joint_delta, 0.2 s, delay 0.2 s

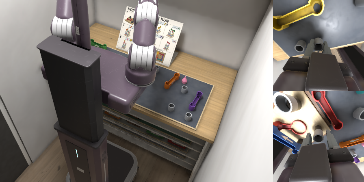R joints -21 46 43 82 0 9 -41, 385 -61 82, -1 0 -100, 88 -47 -1, 52. L joints 23 45 51 97 0 -14 -51, 279 284 55, 0 0 -100, -46 -89 0, 32. Torso joints 847. Base. Camera -679 -491 1111, 64 27 -72, 45 -89 6

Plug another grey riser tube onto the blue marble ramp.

R503467496523496516501506 L362396488583509534619490 B500500500
